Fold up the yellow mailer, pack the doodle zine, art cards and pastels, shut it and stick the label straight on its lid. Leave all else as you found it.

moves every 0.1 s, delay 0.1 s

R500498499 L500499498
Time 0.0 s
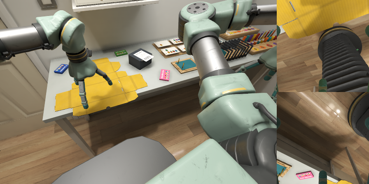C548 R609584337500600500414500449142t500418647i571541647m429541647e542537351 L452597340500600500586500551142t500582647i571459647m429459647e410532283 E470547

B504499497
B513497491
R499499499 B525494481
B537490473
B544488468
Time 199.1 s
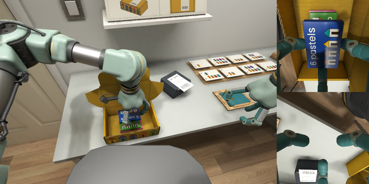C548 R589596316488599507404490472049t500468634i528516634m472517633e643542260 L494612321500600500433500574059t500539644i533481644m470482644e425539321 E500547

R460499529503462500500 L498536500e501534504
R460498529504457500500 L498530499e503530503
R461499529505455500500 L499523498
R461499529505454501500
R461499529506454501500 Lt500494499i492505498m505503499
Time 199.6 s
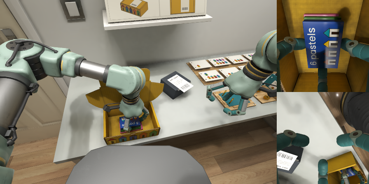C548 R576598326485599504427492432049t500468634i528516634m472517633e637538276 L494626321500600500433500574059t500539644i533481644m470482644e426551322 E500547

R461499529506454501500 Lt500498500i497502500m502501500
R461499529506455502500 L499501499t500501501i501500501m499500501
R461499529506455502500 Lt500502502i502499502m498499502
R460499529506456502500 L499496499t500503502i503499502m497498502
R458498531506461502500 L497479498t500504501i504498502m497498502
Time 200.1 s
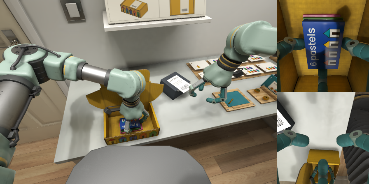C548 R561598338482598501478497402049t500468634i528516634m472517633e626539292 L494628321500600500433500574062t500541646i534480645m468481645e426553322 E500547

R458498530506468502500 L494461496500501500500i504499501m496498501
R467498523504479502500 L484449491500504499500t500504500i505498500m494497500
R480498513503488501500 L473447484500508498500t500501500i502499500m496498500
R491499505 L460451477500514497500
L450455473500518496500m501500500
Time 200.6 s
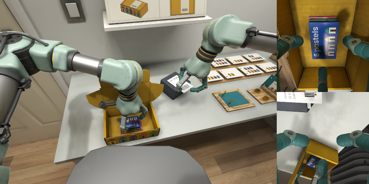C548 R548598347479598499518503402049t500468634i528516634m472517633e615541304 L491616319501600500435500576074t500546647i539477647m462478646e422543320 E500547

L442459473501522495500t500496499i495503499m505503499e431489465
Re497500501 L437461475501523495500t500497498i497502497m503502497
L434464479501524495500t500497500i496502500m503502499
L432466485502524495500t500494499i493504498m506504497
L432471495502524495500t500498498i500500499m499500499
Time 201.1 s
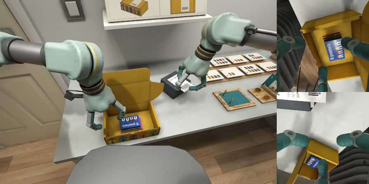C548 R547597348479598500519504402049t500468634i528516634m472517633e615540305 L471599310507600501457503590066t500542645i535480645m466480645e397536306 E500547

L432477507502524495500t500498499i497502499m502501499
L436486523503524495500t500501497i502499497m499499497
L441494537503524495500t500498494i499500494m501501494
L450503549504524495500i500500494m501501494
L458509558504524495500t500496494i498501494m502501494
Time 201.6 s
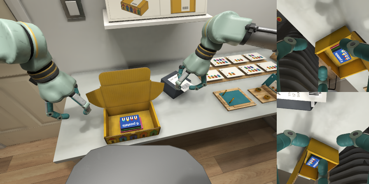C548 R547596348479598500519504402049t500468634i528516634m472517633e615539305 L447591313515599501487501599059t500538642i532481642m468482641e374541285 E500547

L467514563504521496500i497502494m503501495
L473516563504517497500
L483513547503511498500t500499498
L491508528t500498499i499501500m501501500
L497503511t500498501i495503498m504503498
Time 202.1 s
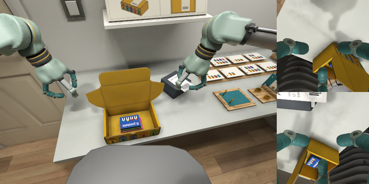C548 R547597348479598500519504402049t500468634i528516634m472517633e615539305 L433595335521598500512498599051t500534635i529483634m472483633e373551285 E500547

Lt500501501i499500500m500501500
Lt500500499m500500499
Li502499501m498499501
Lt500499498
hold
R501499499 L501498499
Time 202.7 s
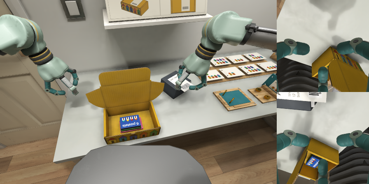C548 R547596348479598500519504402049t500468634i528516634m472517633e615539304 L432597338521598501514496599049t500533634i528484634m472484633e374552286 E500547

R502499499 L502498499
hold
hold
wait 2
B499499501
B495494505
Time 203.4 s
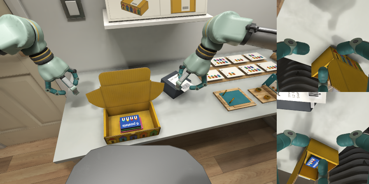C548 R548597348479598500519504402049t500468634i528516634m472517633e615539304 L433596338521598501514496599048t500533633i528484634m472484633e374551286 E500547

B486483514
B476470525
B468459534
B463453539
B462452541
